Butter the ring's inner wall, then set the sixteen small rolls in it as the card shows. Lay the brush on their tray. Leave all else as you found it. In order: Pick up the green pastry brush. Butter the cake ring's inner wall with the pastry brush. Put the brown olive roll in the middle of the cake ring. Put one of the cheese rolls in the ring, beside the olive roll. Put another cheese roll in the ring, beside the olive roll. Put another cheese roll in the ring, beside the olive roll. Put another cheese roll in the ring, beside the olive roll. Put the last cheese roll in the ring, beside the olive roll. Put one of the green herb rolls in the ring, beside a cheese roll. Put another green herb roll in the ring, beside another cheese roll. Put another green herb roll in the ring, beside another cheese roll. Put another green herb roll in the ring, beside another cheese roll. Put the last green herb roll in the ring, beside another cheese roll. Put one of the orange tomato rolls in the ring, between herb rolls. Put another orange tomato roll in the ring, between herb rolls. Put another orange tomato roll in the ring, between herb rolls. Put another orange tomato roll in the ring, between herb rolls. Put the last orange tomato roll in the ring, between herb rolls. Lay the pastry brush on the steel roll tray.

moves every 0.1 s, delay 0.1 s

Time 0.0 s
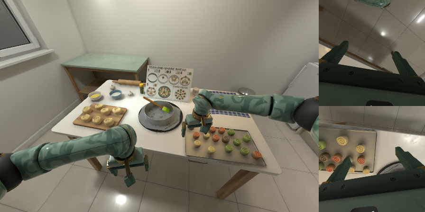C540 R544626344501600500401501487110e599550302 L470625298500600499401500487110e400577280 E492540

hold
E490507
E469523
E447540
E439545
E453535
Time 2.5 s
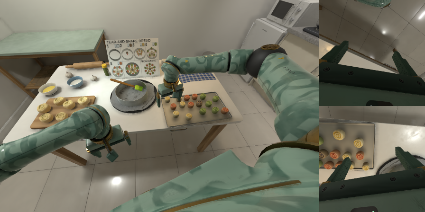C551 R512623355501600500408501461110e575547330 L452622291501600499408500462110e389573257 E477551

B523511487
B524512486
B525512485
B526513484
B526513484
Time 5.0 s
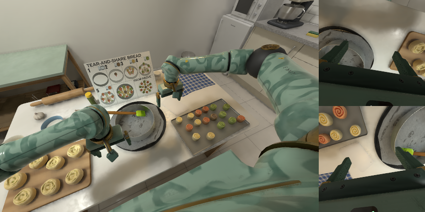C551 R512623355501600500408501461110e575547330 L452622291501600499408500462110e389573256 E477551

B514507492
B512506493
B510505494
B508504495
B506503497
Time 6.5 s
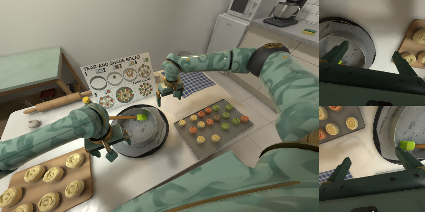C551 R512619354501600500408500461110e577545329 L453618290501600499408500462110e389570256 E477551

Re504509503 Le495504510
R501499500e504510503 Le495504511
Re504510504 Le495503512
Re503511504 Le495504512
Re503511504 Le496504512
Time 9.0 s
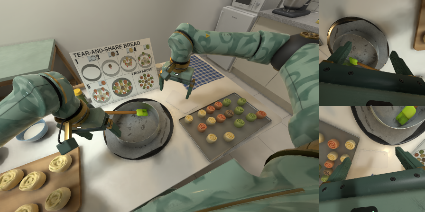C551 R514593343497600499416498555110e586538324 L450595295519598504402519505091e386566252 E477551

R499498497498538501500 L491502517506516495495
R498497497498538501500 L491501517506516495500
R499497497498539501500 L492501517507516495496e508518495
R499498496497539501500 L492501517508516495500e510519496
R498497496497538501497 L492501517508516495496
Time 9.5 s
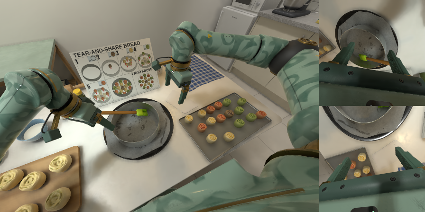C551 R514592342494600498474500597110e586541324 L446596305531595508411526537082e389575249 E477551

R498497497497538501500 L491501517508515496500
R498497497497539501500 L491501518508515496496
R499497497496539501500 L491501518509515495500
R499497497496538501500 L492501517510515495496
R499498496496538501500 L492501516510515496500e514511503
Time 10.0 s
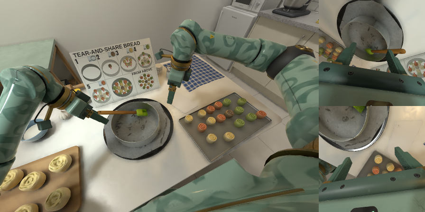C551 R513590340491600498545506589107e587545323 L441596315543589512428526565070e394581249 E477551

R498498496496538501500 L492501517510515496496e515510505
R498497497495538501500 L491501517510514496500e514508506
R498497497495538500500 L491502517511514497495
R499497496495539500500 L492503517511514497500
R499497496495539500500 L492504517511513496496
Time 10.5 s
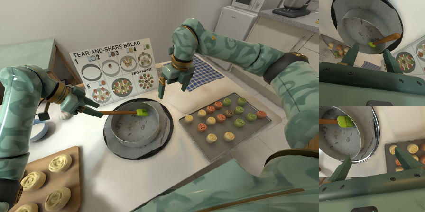C551 R512589339488599497593512535107e587549323 L436598325554583515451516586061e402585253 E477551

R499497497494538500500 L491507517512513496500
R498497497494538501500 L491511517512513497500
R498497497494538500500 L494519514510510498500
R499498496494538500500 L496524509508507499500
R498497496494538500500 L498517504e512507501
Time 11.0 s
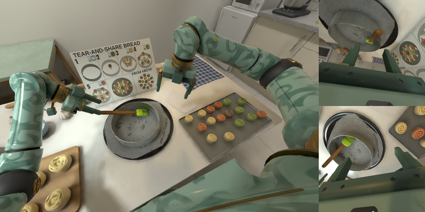C551 R511587337485599497592513463107e586554322 L432606333563576518471501596057e409588256 E477551

R498497496493538500497 L499506501502501500497
R499497497493538500500 L500500500501500500497
R499497497493537500500e496513498
R499498497493533500500
R499498497494528500500
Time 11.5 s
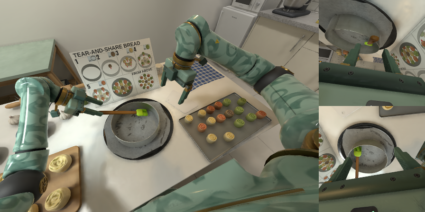C551 R510586336482598496547505412104e584560321 L432607333563575519472500596054e411589256 E477551

R499498498496523500500e500499500
R499498498497517500500
R500499499498509500500
R500500499499503500500
hold
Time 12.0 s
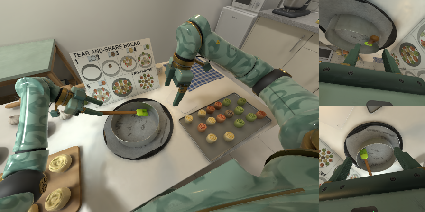C551 R510586335481598496521500402104e584560321 L432607333563576518472500596054e411588256 E477551

hold
hold
R500499500
L500499500
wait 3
L509514502500501500500
L516529504500502500500
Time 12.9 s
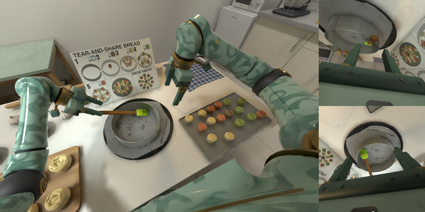C551 R510586335481598496522500402104e584560321 L433610334563576518473500596054e412589256 E477551

L516533504
L511527503
L506516501
hold
L500502499500500500500
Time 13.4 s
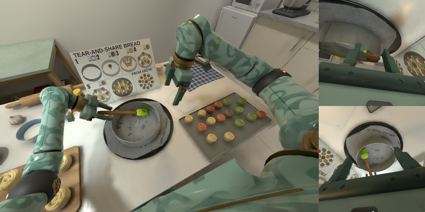C551 R509586335481598496522500402104e584560321 L438620336564575517474500596054e418592256 E477551

L500502499500500500460
L500502499500500501460
L500502500501500501467
L500501500
L499491498
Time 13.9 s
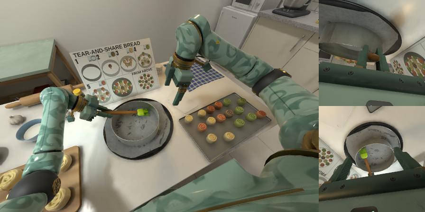C551 R509586335481598496522500402104e584560321 L439621335564575517474500597019e418592256 E477551

L497474496
L496458494
L496450492e483488503
L491454489498499500500e479485502
L483463486497498502500e472484498
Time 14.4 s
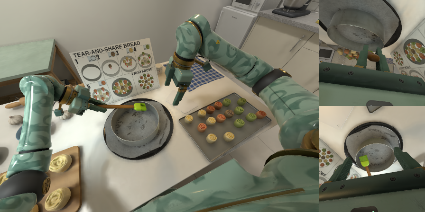C551 R509586335481598496522500402104e584560321 L436601332563576518473500596019e410588256 E477551

L471474482495496506500e466483492
L459482477492494509500e461481487
L453486474491492510500e460478482
L451488473492492511500e461477479
L450488472492492512500e461472476
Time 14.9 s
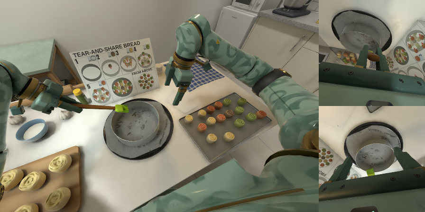C551 R509586335481598496522500402104e584560321 L415592320547587514461506592019e390578248 E477551

L450488472492491512500e462469475
L450488473493490511500
L451488473493490511500
L451487473494491512500e475468474
L451487472494491513500e480471475
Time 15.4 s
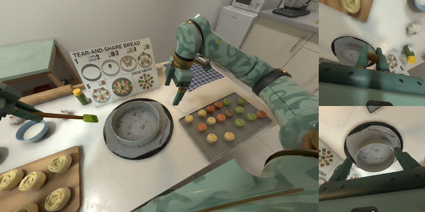C551 R510585335481598496522500402104e584560321 L388586306524597508444507583019e373561235 E477551

L451487472495490512500e484474475
L451488473496490512500e486475476
L451488473496490513500e489479478
L452488473496490513500e492485481
L452487473497490513500e493485481
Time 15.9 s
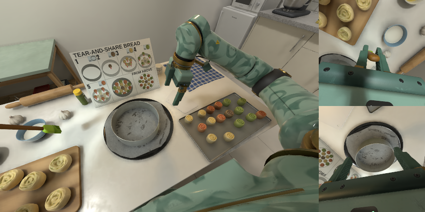C551 R509586335481598496522500402104e584560321 L361580292500600503429498571019e366550222 E477551

L451487473497490513500e494484481
R496506498 L451486473498490513500
R488518497 L452487473498490514500
R481527496 L453487474499491514500
R478533495e485516499 L454487475499491513500
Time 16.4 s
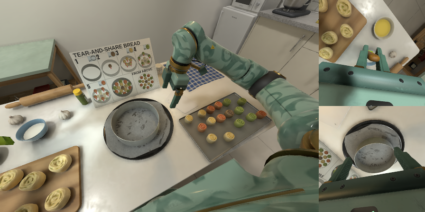C551 R506591335481598496522500402104e582562321 L337573279477597497420483558019e364544215 E477551

R479531495e487512499 L460489477500492511500
R482526496e488511499 L470491483500494509500
R488517497 L482494489500497506500
R495508498 L492498496500499503500
L499499499
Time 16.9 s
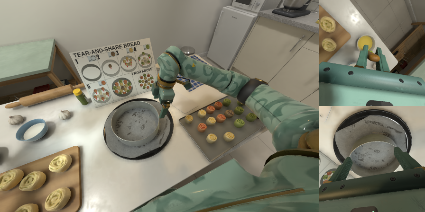C551 R497604333481598496522500402104e575569321 L320569270463593494418470549019e364544210 E477551

hold
L501499500
hold
hold
L501500501
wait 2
